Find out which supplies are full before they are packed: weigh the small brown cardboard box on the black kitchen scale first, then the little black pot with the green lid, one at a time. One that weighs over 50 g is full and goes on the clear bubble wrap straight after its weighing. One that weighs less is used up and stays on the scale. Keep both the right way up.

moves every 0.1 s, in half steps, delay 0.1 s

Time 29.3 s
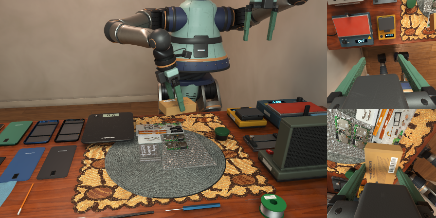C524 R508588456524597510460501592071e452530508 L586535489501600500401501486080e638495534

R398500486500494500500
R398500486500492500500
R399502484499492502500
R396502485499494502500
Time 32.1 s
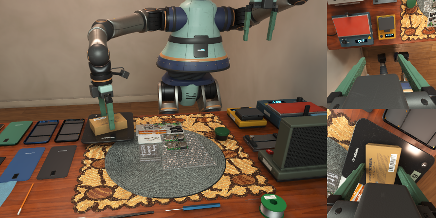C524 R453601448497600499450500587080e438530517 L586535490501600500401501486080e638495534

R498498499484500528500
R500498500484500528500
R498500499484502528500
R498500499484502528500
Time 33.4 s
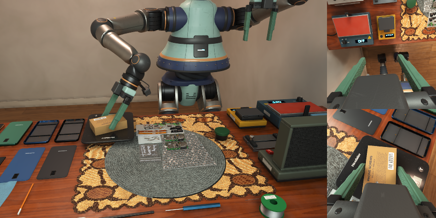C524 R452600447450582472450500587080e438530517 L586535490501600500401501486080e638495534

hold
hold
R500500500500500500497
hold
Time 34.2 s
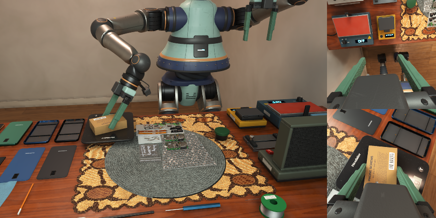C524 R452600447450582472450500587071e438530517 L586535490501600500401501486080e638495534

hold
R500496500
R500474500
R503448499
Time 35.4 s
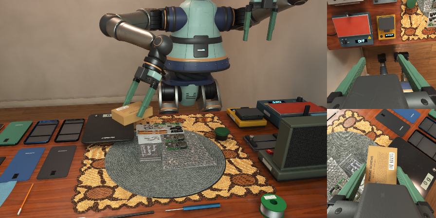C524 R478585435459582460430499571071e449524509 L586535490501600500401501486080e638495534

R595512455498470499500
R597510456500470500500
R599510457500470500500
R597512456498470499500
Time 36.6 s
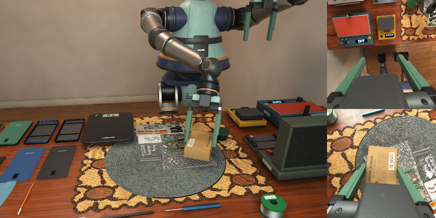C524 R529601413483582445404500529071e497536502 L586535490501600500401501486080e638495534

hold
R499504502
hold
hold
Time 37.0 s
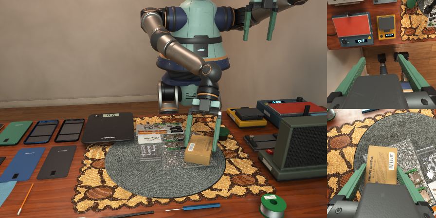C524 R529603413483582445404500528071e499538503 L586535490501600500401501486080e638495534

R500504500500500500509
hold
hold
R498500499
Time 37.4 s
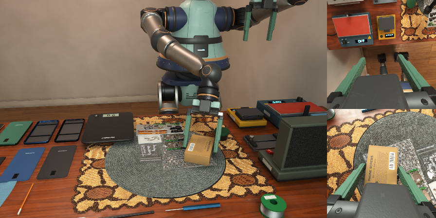C524 R529604413483582445404499528080e499538503 L586535490501600500401501486080e638495534

R498496499
R500472500
R505446504501500498500
R519436525509500495500
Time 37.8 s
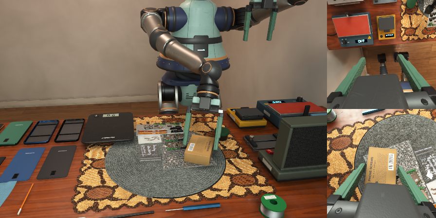C524 R529600413483582445404500528080e498537502 L586535490501600500401501486080e638495534

R537444547518500495500
R554472567525500494500
R562502579529500492500
R565514585531500491500
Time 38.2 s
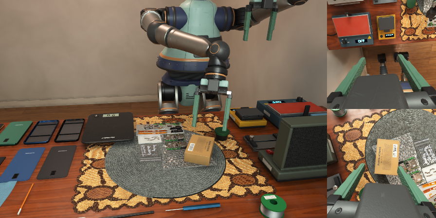C524 R538591424487589457404500529080e496530501 L586535490501600500401501486080e638495534

R562514582529500490500
R551510565521500493500
R535508546512500497500
R519506525507500499500
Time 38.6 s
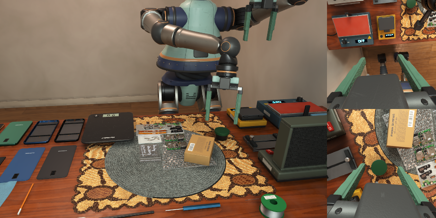C524 R550594439492596473404500529080e500530502 L586535490501600500401501486080e638495534

hold
hold
hold
R497528492500500500478
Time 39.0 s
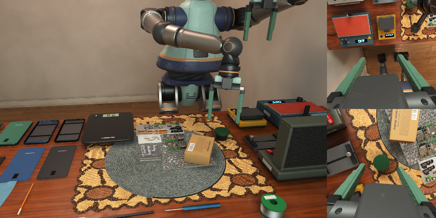C524 R551594441492597475404500529080e501530502 L586535490501600500401501486080e638495534

R496554485
R494558484
R497544488
R497524492
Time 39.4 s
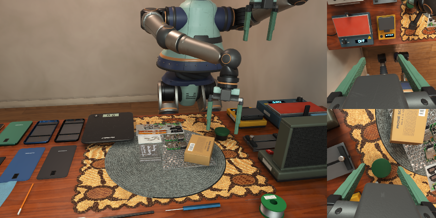C524 R550604439492597476404500529078e504535503 L586535490501600500401501486080e638495534

hold
R498500499
R500500500
hold
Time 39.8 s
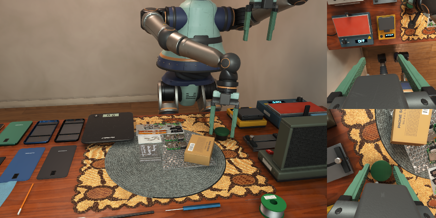C524 R550606438492597475404500529058e506536504 L586535490501600500401501486080e638495534

hold
R500500500500500500497
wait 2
R500500500500500500497
hold
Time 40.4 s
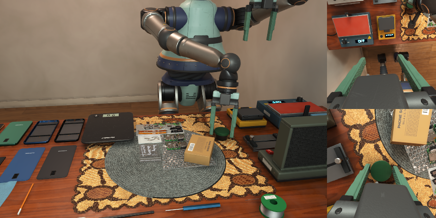C524 R550606438492597475404500529055e506536504 L586535490501600500401501486080e638495534

R500500500500500500497
hold
R500500500500500500497
hold
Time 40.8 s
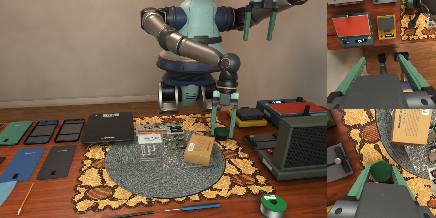C524 R550606438492597475404500529049e506536504 L586535490501600500401501486080e638495534

hold
R500496500
R500472500
R497446501
R481424502500504500500
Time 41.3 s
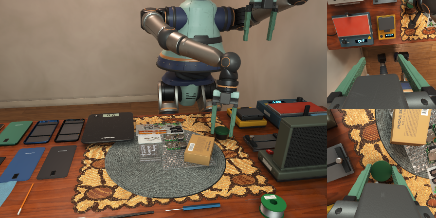C524 R550604438492597476404500529048e505535504 L586535490501600500401501486080e638495534

R462422504500508500500
R431444504500516500500
R405472507500522500500
R393492510500524500500
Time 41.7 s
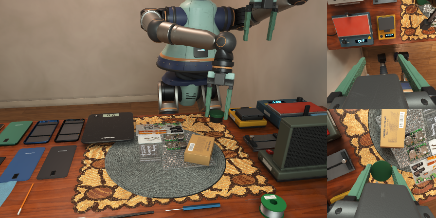C524 R542589439491596475406500535048e493528500 L586535490501600500401501486080e638495534

R393498510502526501500
R395500511502528501500
R395502511500528500500
R393502510500526500500
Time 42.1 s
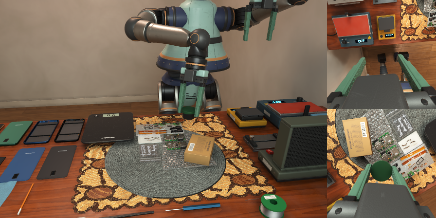C524 R516588441486596478416500555048e468527502 L586535490501600500401501486080e638495534

R393502510502526501500
R395502509502526501500
R393502510502528501500
R395500511500526500500
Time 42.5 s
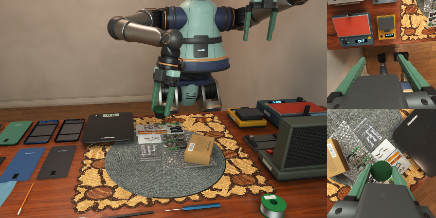C524 R493589443482597481429500570048e453527508 L586535490501600500401501486080e638495534

R395500511500526500500
R395502509500526500500
R395504509502526501500
R400514509502522501500
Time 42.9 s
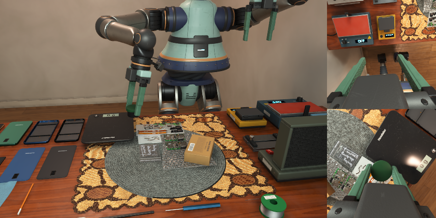C524 R472589445479597485442500581048e443527513 L586535490501600500401501486080e638495534

R412528508500516500500
R445542504500508500500
R468548502499504502500
R488542501
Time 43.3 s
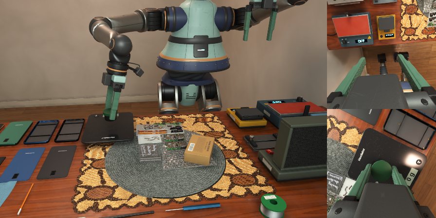C524 R454594447478597488452500588048e437529518 L586535490501600500401501486080e638495534

R496530500
R501516498
hold
R502500501
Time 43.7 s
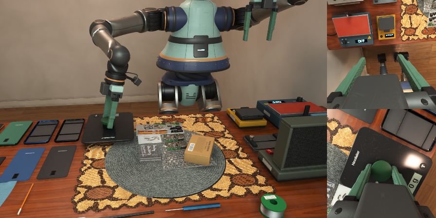C524 R453601447477596488453500588048e437531518 L586535490501600500401501486080e638495534

hold
hold
R500500500500500500531
hold
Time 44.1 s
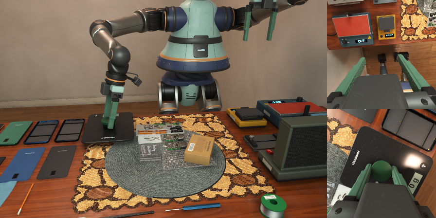C524 R453601447477596488453500588048e437531519 L586535490501600500401501486080e638495534

hold
hold
hold
hold
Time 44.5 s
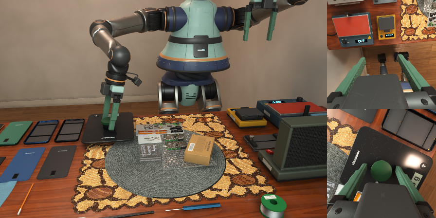C524 R453601447477596488453500588075e437531519 L586535490501600500401501486080e638495534

hold
hold
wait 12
R505476503
R511448505
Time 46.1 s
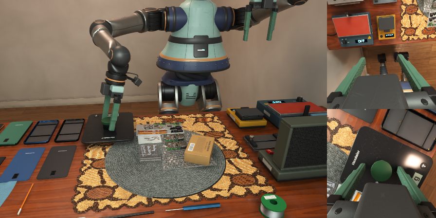C524 R453601447477596488453500588079e437531519 L586535490501600500401501486080e638495534

R513424506
R510416507
R509410504501500498500
R505414503
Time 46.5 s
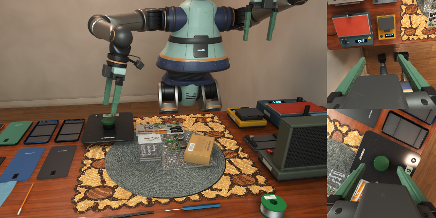C524 R456582448477597487453500588079e435524519 L586535490501600500401501486080e638495534

R502426501
R500440500
R500468500
hold
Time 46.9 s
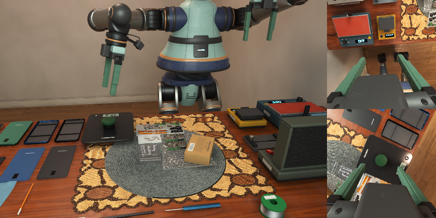C524 R456569448477597488453500588079e436521519 L586535490501600500401501486080e638495534

hold
hold
R500500500
hold
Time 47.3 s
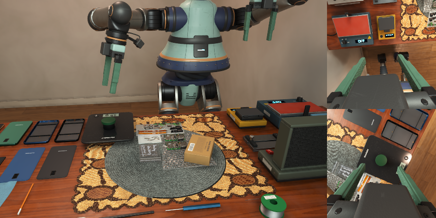C524 R456569448477597488453500588079e436520519 L586535490501600500401501486080e638495534

hold
hold
hold
hold
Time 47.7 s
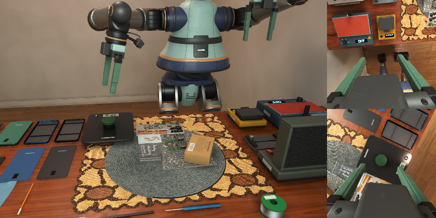C524 R456569448477597488453500588079e436520519 L586535490501600500401501486080e638495534

done
